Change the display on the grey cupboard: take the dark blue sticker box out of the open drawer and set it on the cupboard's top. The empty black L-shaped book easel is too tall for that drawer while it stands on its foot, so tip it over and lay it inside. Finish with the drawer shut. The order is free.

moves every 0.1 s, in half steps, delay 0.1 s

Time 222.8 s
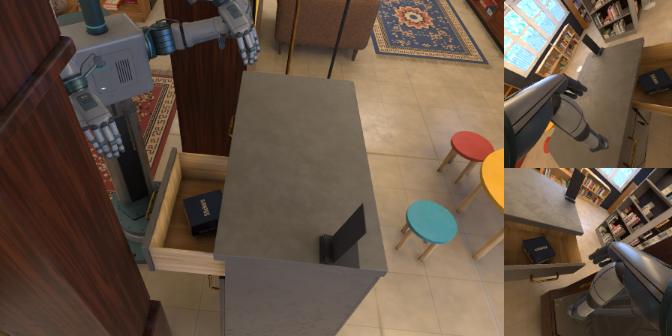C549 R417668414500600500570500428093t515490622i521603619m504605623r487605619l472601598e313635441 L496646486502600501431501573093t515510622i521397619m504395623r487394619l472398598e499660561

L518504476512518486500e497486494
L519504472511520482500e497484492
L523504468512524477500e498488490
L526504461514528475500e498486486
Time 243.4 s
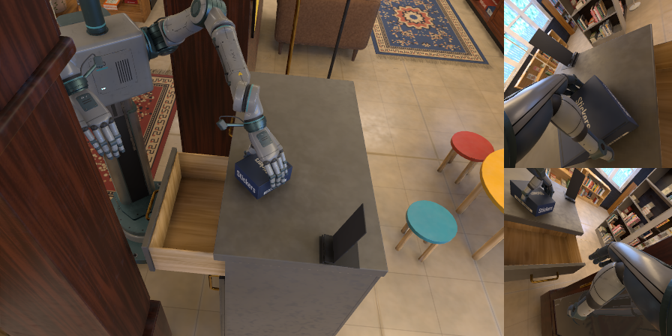C549 R417668414500600500570500428093t515490622i521603619m504605623r487605619l472601598e313635441 L519700420501600502441499580093t519528615i522384609m504384617r488381612l471392594e474632518

Lt494503490i500495496m500494494l499494494
Lt497500494i500502503l499496495
Lt501503493
Lt505505492
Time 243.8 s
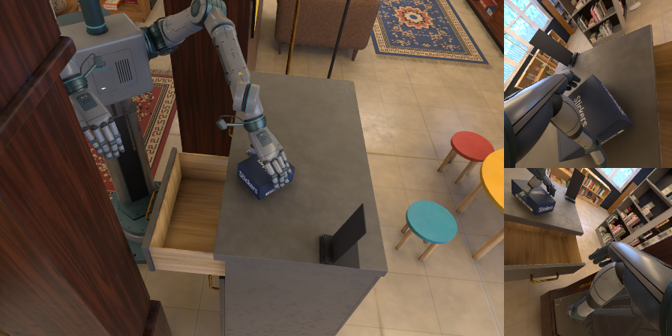C549 R416668414500600500570500428093t515490622i521603619m504605623r487605619l472601598e313635441 L519700420501600502441499580093t509528610i522373602m504373607r488372604l470381584e474632518

Lt507507492
Lt509508491
Lt509509490
L500502500498500500500t509509490
L500500500t509509490
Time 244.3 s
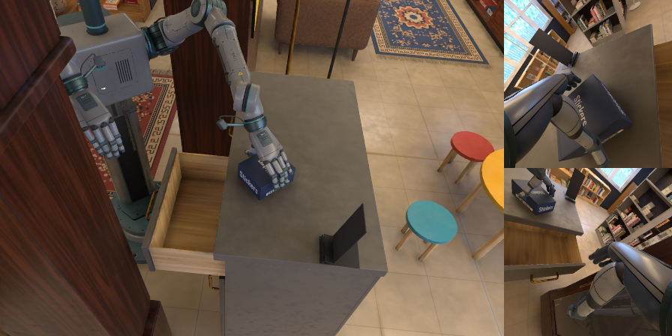C549 R417668414500600500570500428093t515490622i521603619m504605623r487605619l472601598e313635441 L519700420501600502441499580093t511529609i522374604m504373607r488372604l469380582e474632518

L502498502498500502500t509512487i500497497m500497497r500497497l499497496
L505496503495502507500t504508494
L512492508491504516500t501505496
L519486515486504523500t499502499
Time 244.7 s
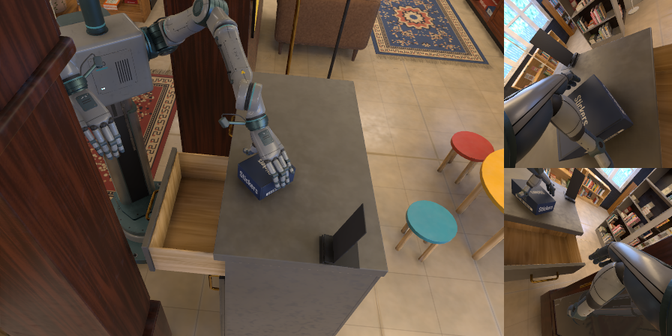C549 R416668414500600500570500428093t515490622i521603619m504605623r487605619l472601598e313635441 L519699421497600499441499581093t516535606i522372601m504370605r488370601l468377579e476632520

L524484518481504528500
L522484520479506530500
L522484518479506530500
L521484517481504530500
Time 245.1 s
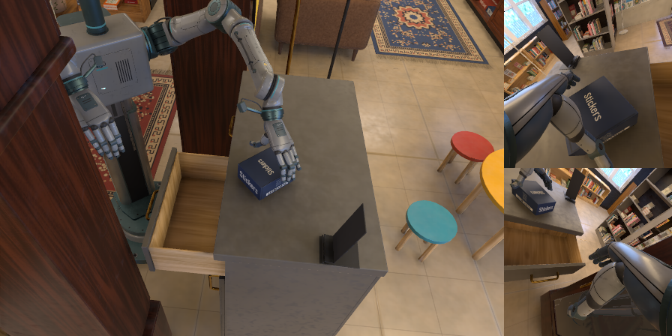C549 R417668414500600500570500428093t515490622i521603619m504605623r487605619l472601598e313635441 L523696424480597488444498583093t515536606i522371601m504370604r488369601l468377578e485638529

L524486518481504532500
L524486518479506532500
L521492517479506530500
L517500513479504530500
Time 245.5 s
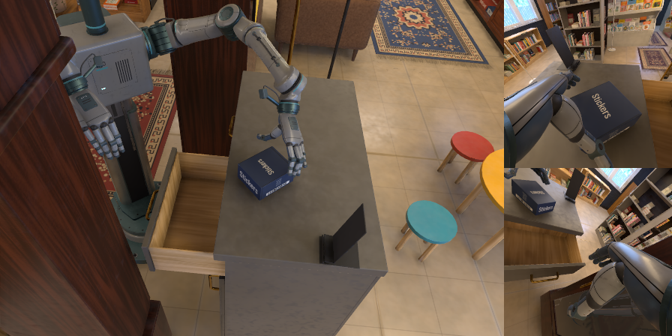C549 R417668414500600500570500428093t515490622i521603619m504605623r487605619l472601598e313635441 L527692427455586474449499586093t515536606i522371601m504370604r488369601l468377578e493648535

L514508510479502530500
L514516508477502531500
L511520506477504529500
L511522506477504529500
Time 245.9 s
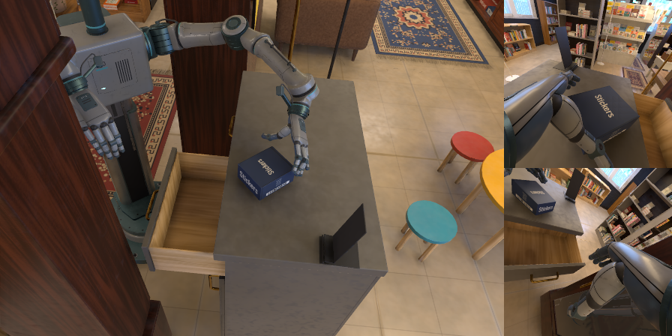C549 R417668414500600500570500428093t515490622i521603619m504605623r487605619l472601598e313635441 L530694429437569463451502587093t515536606i522371601m504370604r488369601l468377578e497658537

L511520506477502531500
L509520506479502530500
L505520503480502526500
L502520500483502521500
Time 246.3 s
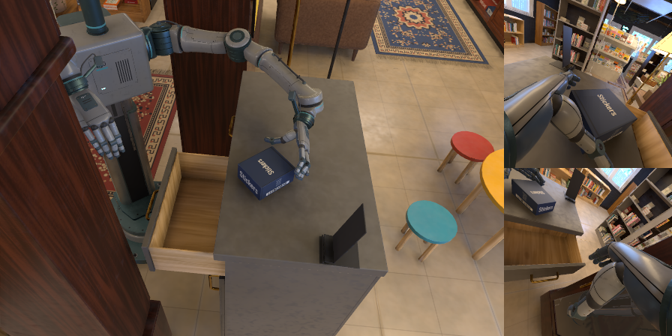C549 R417668414500600500570500428093t515490622i521603619m504605623r487605619l472601598e313635441 L532697430424547455452506588093t515536606i522371601m504370604r488369601l468377578e498669536

L498516498488502514500
L493512497495500507500
L493506497
L496502499
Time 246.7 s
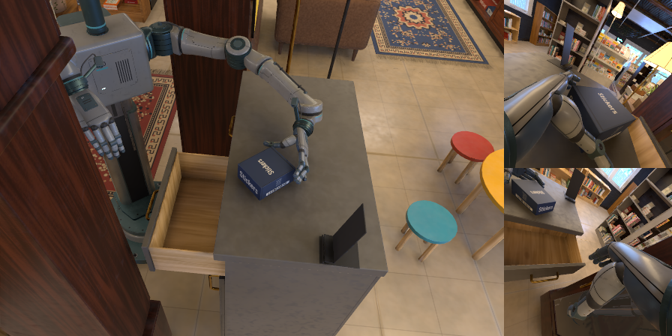C549 R417668414500600500570500428093t515490622i521603619m504605623r487605619l472601598e313635441 L531700430420537453452508587093t515536606i522371601m504370604r488369601l468377578e498675534

L500500500500500500500
hold
hold
Lt500492507i500512510m500511510r500512510l503509511
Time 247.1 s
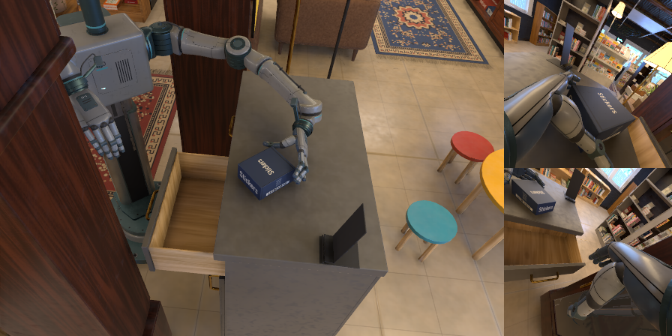C549 R417668414500600500570500428093t515490622i521603619m504605623r487605619l472601598e313635441 L531700430420537453452508587093t515536606i522371601m504370604r488369601l468377578e498675534

Lt500489509
Lt500489509i500512510m500512510r500512510l503510511
Lt500491505i500512508m500512508r500512508l501511510
Lt501499501i499500500m500512508r500512508l501511509
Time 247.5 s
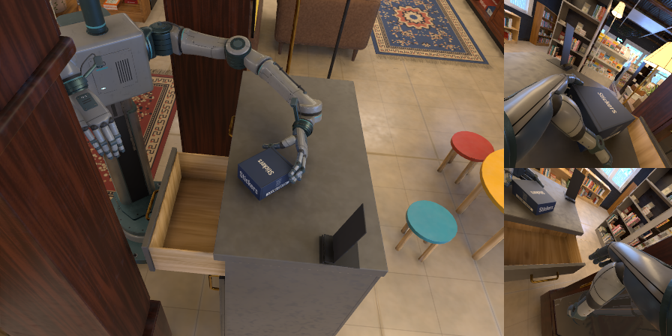C549 R417668414500600500570500428093t515490622i521603619m504605623r487605619l472601598e313635441 L531700430420537453452508587093t515528613i522382610m504381615r488381611l471387589e498675534

Lt500501498m500512507r500506504l500511508
Lm500512504r500496497l500508505
Li500498498m500507501l500505503
L498500500t504487506i500509504m500503500r500503501l500498499
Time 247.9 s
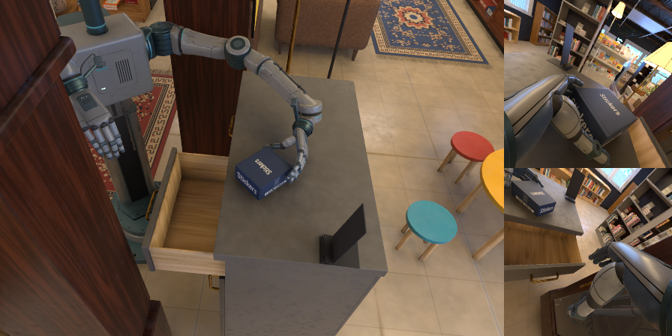C549 R417668414500600500570500428093t515490622i521603619m504605623r487605619l472601598e313635441 L531700430420537453452508587093t511526614i521382610m504395622r488387615l472399599e498675534

Lt505471511i500516507m500505501r500504502
L500500500t504457512i500522508m500509502
Lt502464507i500517505m500515502r500504502
Lt501463504i500521506m500523503l500503502
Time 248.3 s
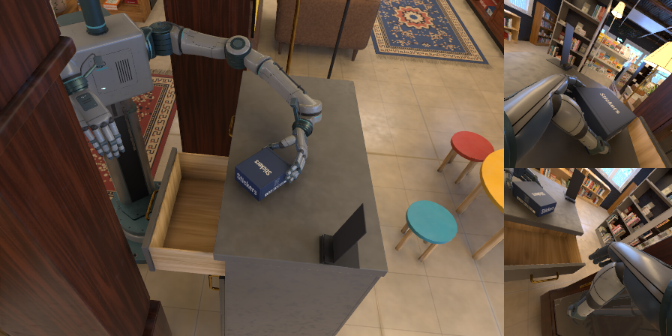C549 R417668414500600500570500428093t515490622i521603619m504605623r487605619l472601598e313635441 L530700430420537453452508587093t515515621i521391614m504393622r488389616l472397597e499675535

Lt500462502i499523507m500526502l500505503
Lt500462501r500503501
Lt501462502
hold
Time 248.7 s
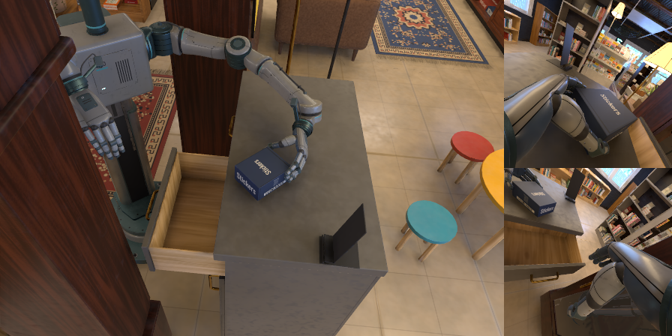C549 R417668414500600500570500428093t515490622i521603619m504605623r487605619l472601598e313635441 L531700429420537453452508587093t514515619i521393616m504396623r488393618l472401600e498675534

L500498500r500511503
L502494498
L501486496
L503480493i499522504r500506501
L503478493
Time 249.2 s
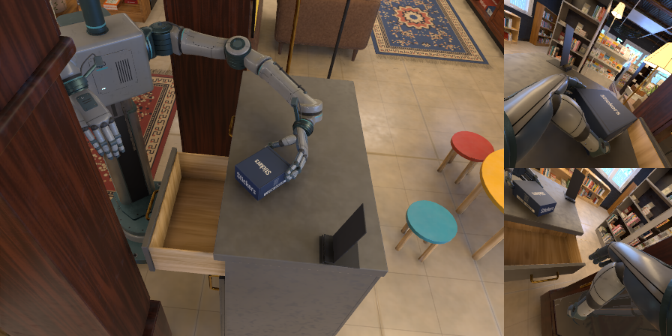C549 R417668414500600500570500428093t515490622i521603619m504605623r487605619l472601598e313635441 L531699429420537453452508587093t516515620i521393616m503396623r488398619l472402600e498674534

L503480493t498462502m502523501
L503486495t497462502m502524501r501504501
hold
hold
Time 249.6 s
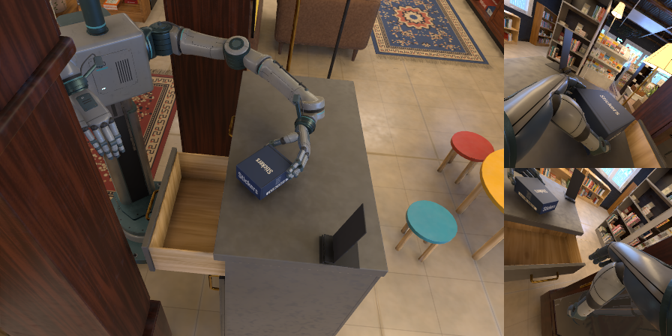C549 R417668414500600500570500428093t515490622i521603619m504605623r487605619l472601598e313635441 L532695428420537453452507587093t516515621i521393616m503396623r487398619l472402600e498673531

Lt496463501r501506502
hold
L500498500498498502500t495464501i499522505r501508502
L503496495501492504500
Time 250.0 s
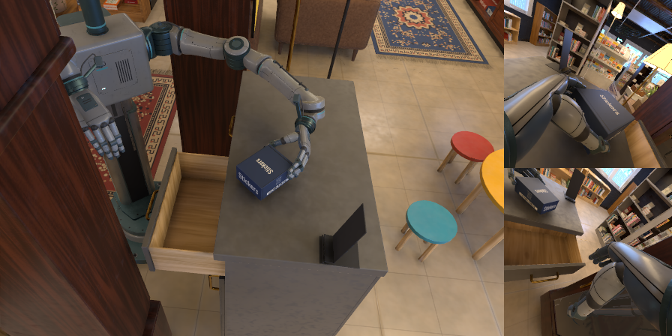C549 R417668414500600500570500428093t515490622i521603619m504605623r487605619l472601598e313635441 L532695428420537453452508587093t515514621i521393616m503395623r488397619l472402600e498673531

L508490486501484506500
L513486479502476510500
L516482475502468514500t496465501m503526501r501509502
L517482473504464513500
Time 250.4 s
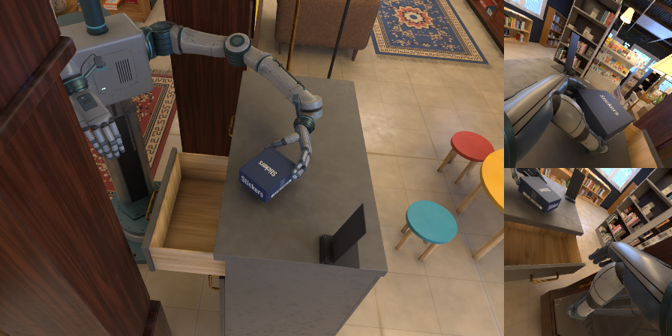C549 R417668414500600500570500428093t515490622i521603619m504605623r487605619l472601598e313635441 L533694425423535447445505583093t514514621i521393616m503395623r488397619l472402600e498671534

L517480471504464513500
L517480469504464513500
L518482466502464514500
L518486464502464514500
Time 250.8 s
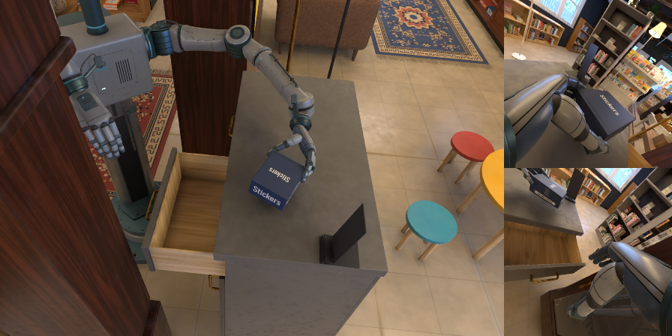C549 R417668414500600500570500428093t515490622i521603619m504605623r487605619l472601598e313635441 L538689418438529427423495564093t513514621i522393616m504395623r488397619l472402600e498666538

L518488462505464515500t497466501r500510502
L517486460505464515500
L519488458504464513500
L519490458504464513500
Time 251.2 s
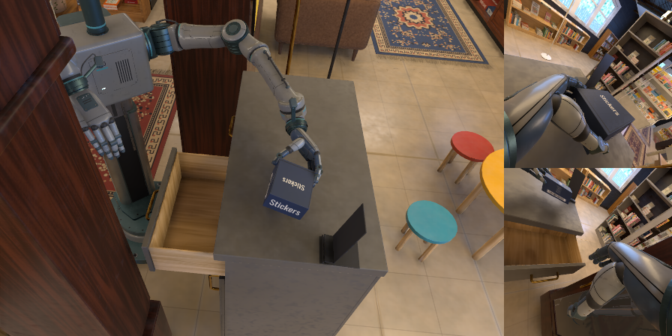C549 R417668414500600500570500428093t515490622i521603619m504605623r487605619l472601598e313635441 L542687410453526415412485544093t513514621i522393616m504395623r488397619l472402600e496659533

L522490462504470511500t498466501m502527500
L524492463501476508500
L523494468501484504500
L516500477
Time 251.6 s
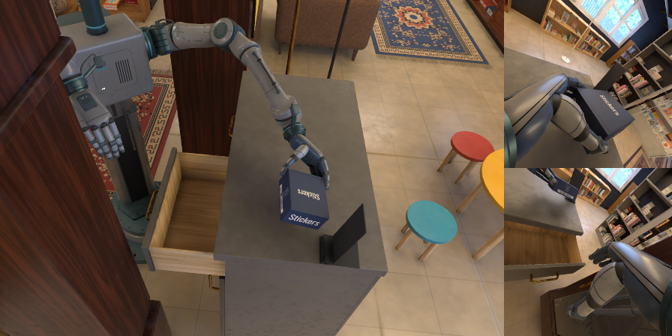C549 R417668414500600500570500428093t515490622i521603619m504605623r487605619l472601598e313635441 L548685401474525407405475520093t514514621i522393616m504395623r488397619l472402600e489652520

L510500488
hold
hold
hold
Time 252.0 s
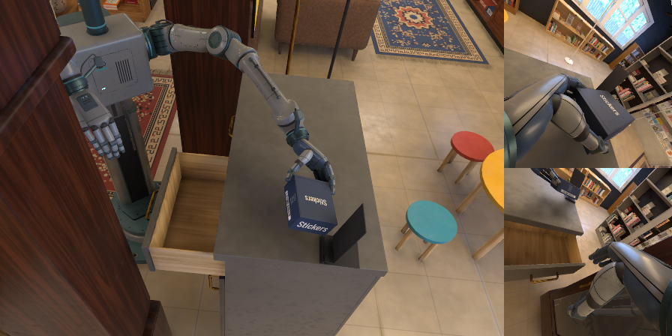C549 R417668414500600500570500428093t515490622i521603619m504605623r487605619l472601598e313635441 L550685397476525406405475517093t514514621i522393616m504395623r488397619l472402600e486655515

Lt498466501i497522504m502528500r501511503
hold
hold
L504504499498500502500
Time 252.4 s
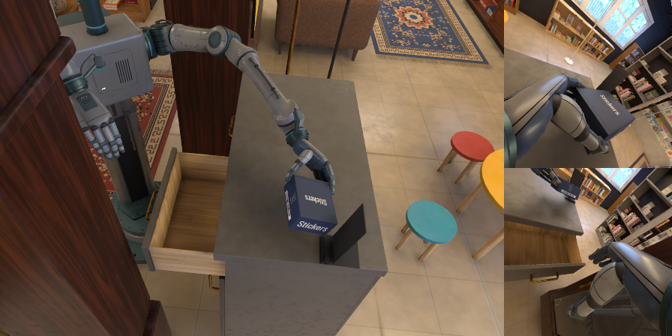C549 R417668414500600500570500428093t515490622i521603619m504605623r487605619l472601598e313635441 L550685397476525406405475517093t514515621i521393616m504395623r488398619l472402600e486655515

L510510500
L516518499501502504500
L518522497501502504500
L511522496501502504500
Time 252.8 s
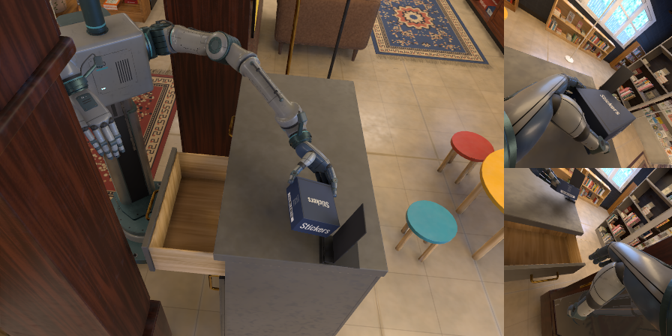C549 R417668414500600500570500428093t515490622i521603619m504605623r487605619l472601598e313635441 L553688397475525407406472518093t515515621i521393616m504395623r488398619l472402600e486659513

L506518499500500502500
L498514502
L491510506502500500500t497465501i498520505m503527501
L483506509
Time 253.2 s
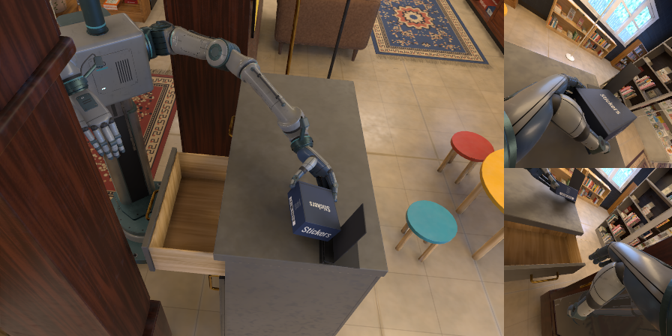C549 R417668414500600500570500428093t515490622i521603619m504605623r487605619l472601598e313635441 L554692397474525407406471518093t515515621i520393616m504395623r488398619l472402600e486663511

L476504512
L472502515
L471500517502500502500
L476500514
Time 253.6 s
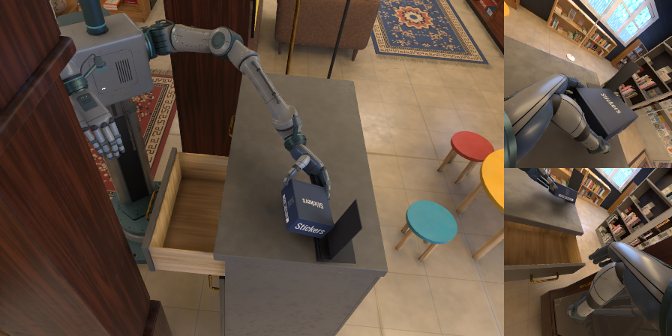C549 R417668414500600500570500428093t515490622i521603619m504605623r487605619l472601598e313635441 L549693399475526407406472518093t515514621i520392616m506395623r488398619l472402600e488657517

L483500509
L491502504
hold
hold
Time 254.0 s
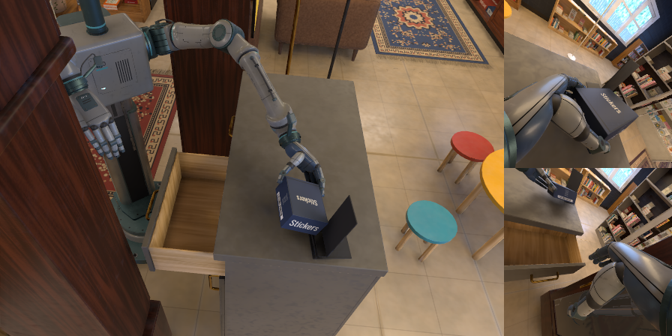C549 R417668414500600500570500428093t515490622i521603619m504605623r487605619l472601598e313635441 L546693401475527407406471517093t515514621i520392616m506395623r488398619l472402600e489653520

Li500521505m500527501
L498500500
L492500503
L487500506502500502500
L476500512504500501500
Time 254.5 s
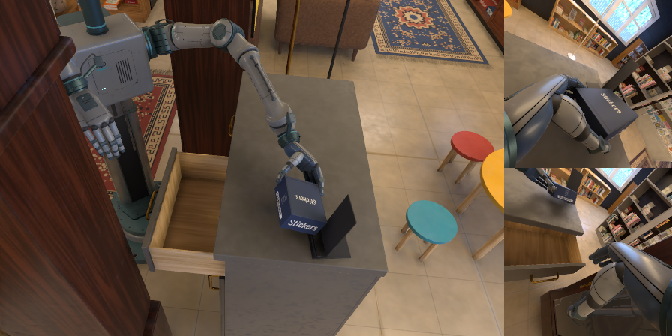C549 R417668414500600500570500428093t515490622i521603619m504605623r487605619l472601598e313635441 L545693402475527407406471517093t515514621i521392616m506395623r488398619l472402600e489652521

L466500516
L459500520504498501500
L455502522
L452502525502498502500
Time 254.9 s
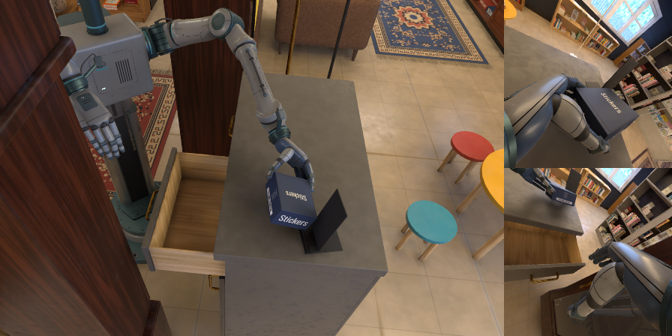C549 R417668414500600500570500428093t515490622i521603619m504605623r487605619l472601598e313635441 L537693405476528407406471515093t515514621i521392616m506395623r488398619l472402600e488646525

L450502527502498502500
L448500526
L448500526504498501500e478460516
L450502525e476458512
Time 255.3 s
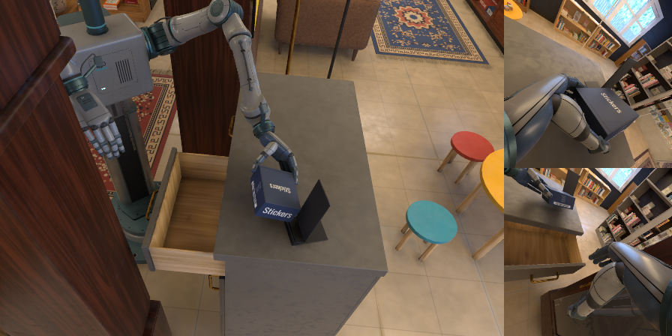C549 R417668414500600500570500428093t515490622i521603619m504605623r487605619l472601598e313635441 L527693411478529407405471513093t515514621i521392616m506395623r488398619l472402600e487639532

L451502523e480466514
L461502519502500502500e486476511
L476502512e489484506
L489500506502500502500e492490503
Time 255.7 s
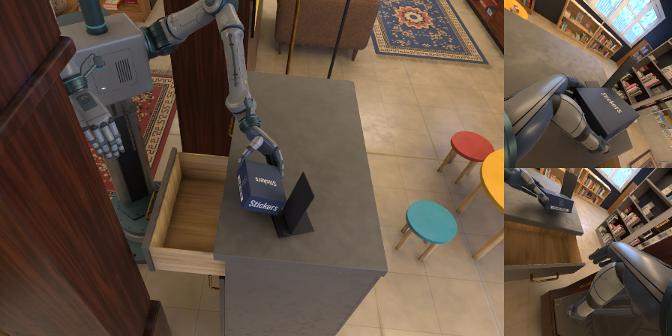C549 R416668414500600500570500428093t515490622i521603619m504605623r487605619l472601598e313635441 L517693416480530407405471511093t515514621i521392616m506395623r488398619l472402600e483632535

L496502501e496496501
Li500521505m499527501e498498498
hold
L500500500
L498494500
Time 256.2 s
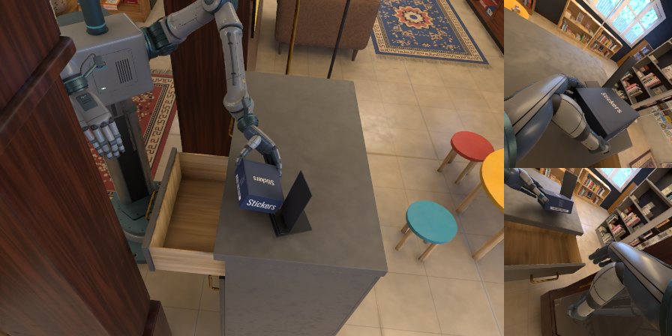C549 R417668414500600500570500428093t515490622i521603619m504605623r487605619l472601598e313635441 L517693416480530407405471511093t515514621i521392616m506395623r488398619l472402600e482631535

L496488503498500502500
L487478508496498501500
L481468518496498499500
L478468534496496499500
